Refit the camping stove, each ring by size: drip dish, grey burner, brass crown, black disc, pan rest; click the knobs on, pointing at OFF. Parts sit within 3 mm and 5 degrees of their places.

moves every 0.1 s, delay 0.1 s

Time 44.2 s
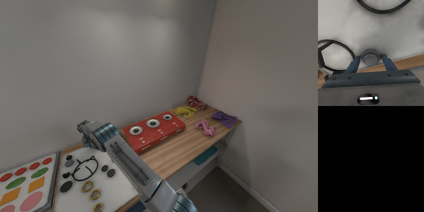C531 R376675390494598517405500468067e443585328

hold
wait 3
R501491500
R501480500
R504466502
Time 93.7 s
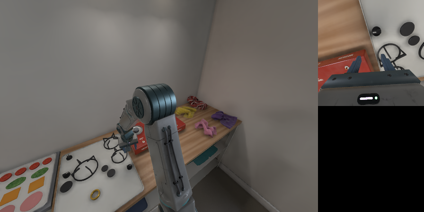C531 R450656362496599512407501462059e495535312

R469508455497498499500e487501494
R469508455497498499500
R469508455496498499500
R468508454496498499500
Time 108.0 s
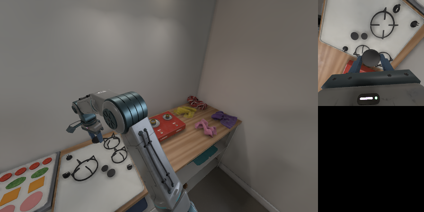C531 R409625362500600501408500538054e477541311

R539488539
R539491540
R539493540
R540494541
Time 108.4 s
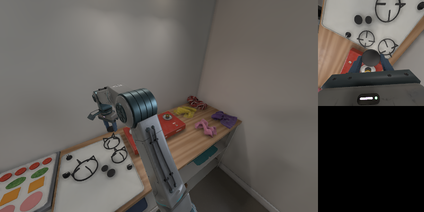C531 R426620379500600501408500538054e484540315

R540496541
R540498540
R539500540
R539503540
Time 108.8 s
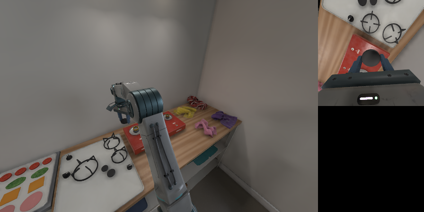C531 R443618396500600501408500538054e488542322

R539506540500499500500
R540508540
R539512539
R538515539
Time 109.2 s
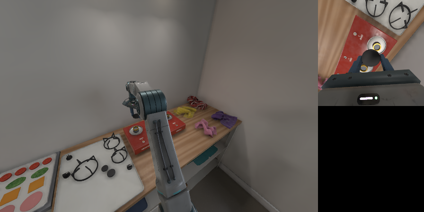C531 R460620413500600500407500538054e492548332

R536520538
R535525536
R533532532
R529536529
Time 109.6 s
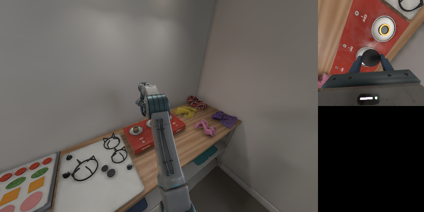C531 R475629428500600500407500537054e497558344

R522537522
R515535515
R508526508
R504518504
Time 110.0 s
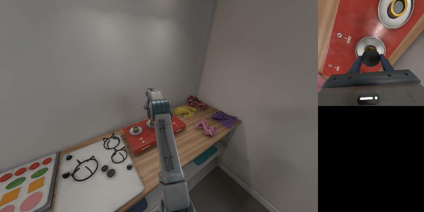C531 R485644438500600500407500538054e500568353

R501508501
R500503500
hold
hold
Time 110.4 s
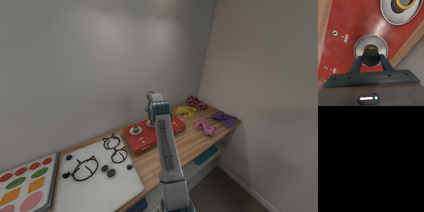C531 R486649439500600501407500538054e500570354

R500503500
R500507499
R500509499
R500507500
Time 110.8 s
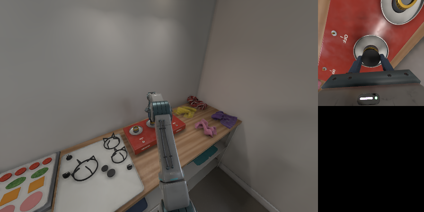C531 R486651439500600501407500538054e500571355

R500505500
R500504500
hold
R500503500
Re504501501
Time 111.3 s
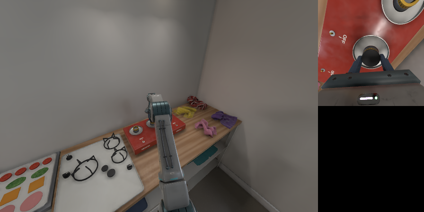C531 R486653439501600501407500537054e500571355

hold
hold
R500500500500500500500
hold
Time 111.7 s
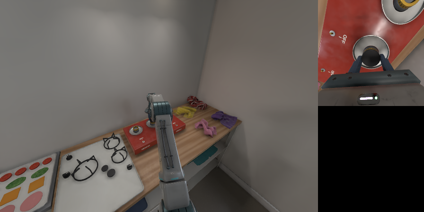C531 R486653439501600501407500538054e501572356

hold
hold
R500500500500500500513
hold
hold
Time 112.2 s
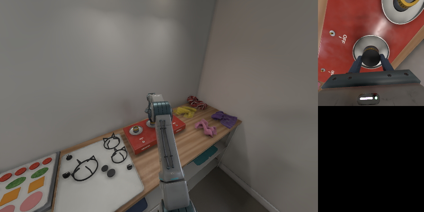C531 R486653439501600501407501537058e501572355

hold
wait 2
R499494499
R497487495
R488485483501498500500
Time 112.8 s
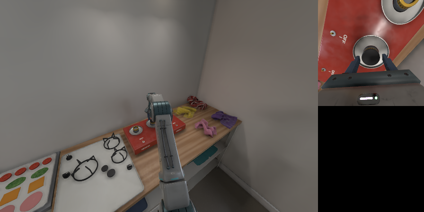C531 R485651438501600501407501537067e501570354

R477487470502495500500
R470491462503493499500
R468494459504492499487
R467497458504492499500
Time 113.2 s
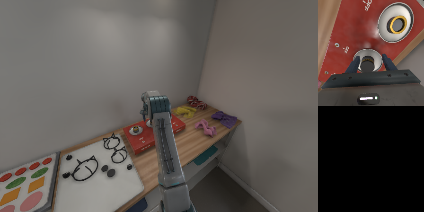C531 R476647427501600504405500530067e498560346

R466497457504491499500
R466499457504491499500
R467500457504491499500
R467501458505492499500
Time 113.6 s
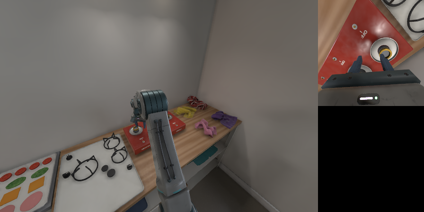C531 R462646408502599511402500518054e493548332

R466502458505491499500
R466503457504491500500
R467504458504491500500
R467505458504492500500
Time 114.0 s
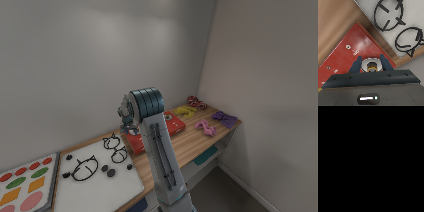C531 R447647390501598518400500505054e488541320

R466506458504491500500
R466508458504491500500
R467510458505491500500
R466512459505492501500
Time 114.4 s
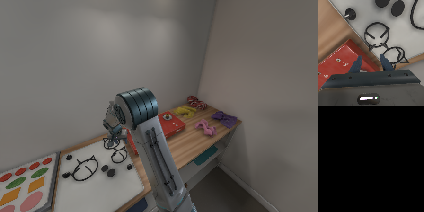C531 R433650373498597524400500492054e483538311

R466513459504492501500
R468517460504491501500
R470520462504491501500
R475523468504493501500e477508490
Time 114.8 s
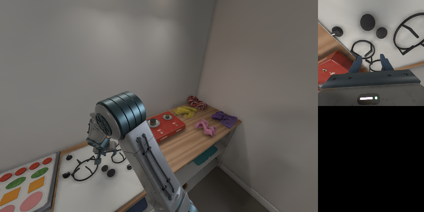C531 R419656356493595530402500479054e476539303

R480524476503495501500e477510493
R488521486
R493515492501498500500
R498507497
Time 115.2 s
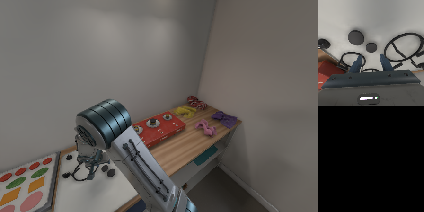C531 R412666347491594533404500473054e467542299

R500502499
hold
hold
R500508500
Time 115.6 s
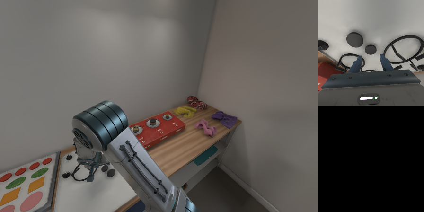C531 R411667346490594533404500472054e465543299

R500516500499500500500
R500519500
R500516501
R500511500
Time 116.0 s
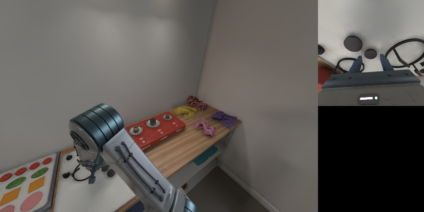C531 R411673346490594532404500472054e461546299

R500507500
R500503500
hold
hold
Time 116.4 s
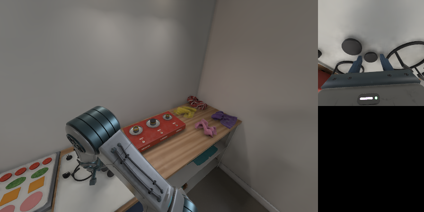C531 R411676346490594533404500472054e459548300

R500500500500500500470
hold
hold
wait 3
R500491500
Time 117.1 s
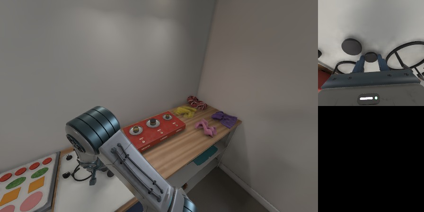C531 R411676346490594533404500472039e459548299

R501481501
R505469505
R511461511
R519460520
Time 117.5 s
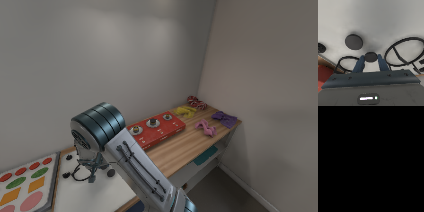C531 R412669347490594533404500472039e464544300

R526463527
R530469532500501500500
R533474535
R535479537
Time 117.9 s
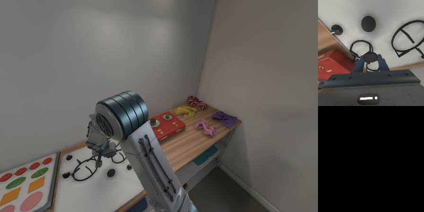C531 R422653357490594533404499473039e479537301

R536482538
R536485539
R536487539
R537489540
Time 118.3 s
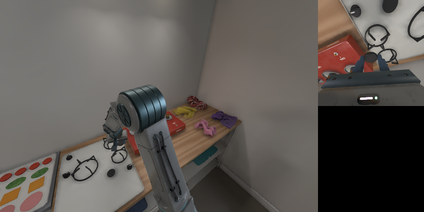C531 R437645373490594533404499473039e489534305

R538491540500501500500
R537493540
R537494540
R538495540
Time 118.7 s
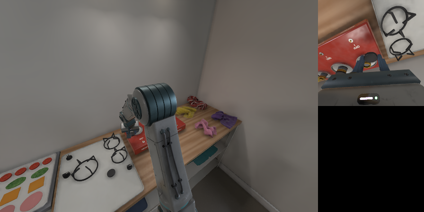C531 R452641390491594533403499474039e496535310

R538496540
R537496540
R537498540
R538499540e518512525
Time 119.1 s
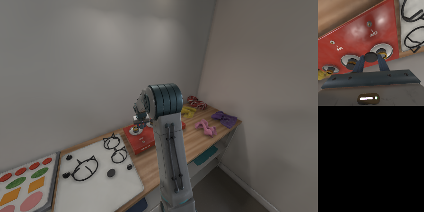C531 R468639407491594533403500474039e502537319

R538499541e519514525
R538500541501501500500e518515525
R537501540
R537502540
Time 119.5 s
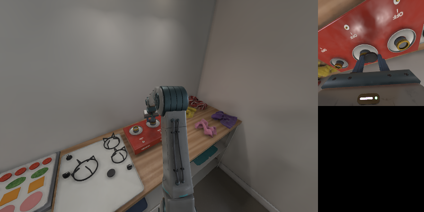C531 R486639426491594533403500475039e511545332

R537503540
R538505540
R537506540
R537507540
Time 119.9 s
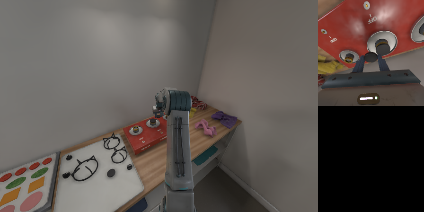C531 R500641441491594533403500475039e517552341

R536509538500501500500
R532511534
R526511528
R518510519
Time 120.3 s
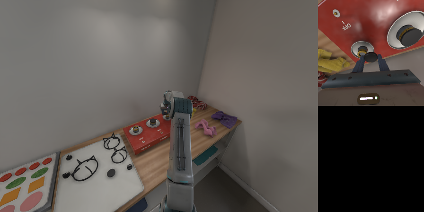C531 R515645457492594533403500476039e523567352

R511508512
R504504505
R501501502
hold
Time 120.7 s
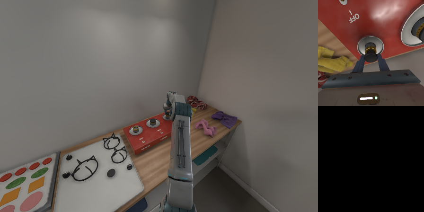C531 R521648463492594533403500476039e525574357

hold
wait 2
R499499499
hold
hold
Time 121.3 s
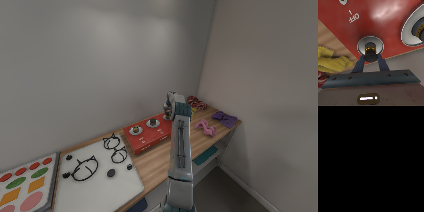C531 R520648462492594533403500476039e525574357

R500500499
hold
hold
R500503500
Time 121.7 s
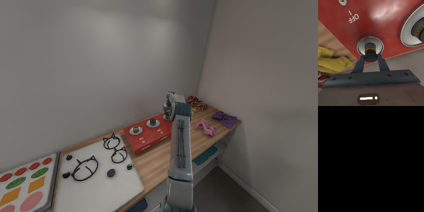C531 R520648462492594533403500476039e525574357

R500508501
R500509501
R500507500
R500506499501500499500
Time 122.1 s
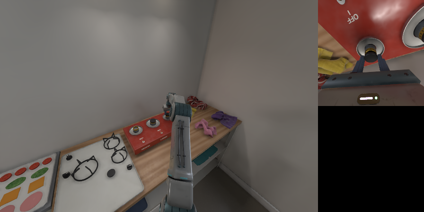C531 R520651463492594533403500476039e525575357

R500505500
R500503500500500500500
hold
hold
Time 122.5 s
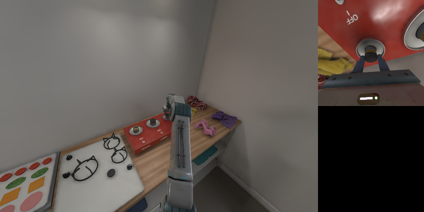C531 R520653463492594534403501476039e525575358

hold
R500500500500500500513
hold
hold
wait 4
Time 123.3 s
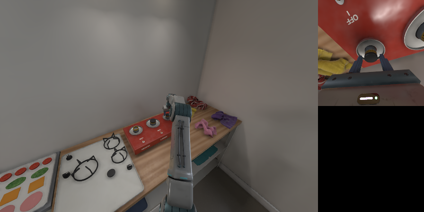C531 R521653463492594534403501476052e525575358

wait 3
R499492498
R496484495
R486481482499500500500
R475486468498499499500
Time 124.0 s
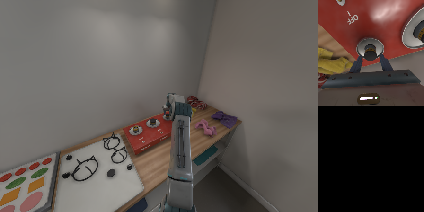C531 R520650462492594534403501476052e525573356

R468491458497499499500
R465496455496499499500
R464500454496499499500
R464502453496499499509
